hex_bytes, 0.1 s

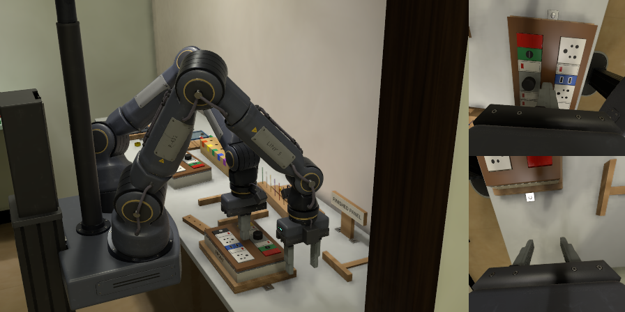R 138 706 1122, 0 100 0, 91 0 40, 54. L 10 735 1323, 0 100 0, -92 0 -40, 0. Base. Camera 1576, -1 36 93, 100 2 0

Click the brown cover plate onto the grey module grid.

8008008008008008008248077FF7FE800800800FFF800800800
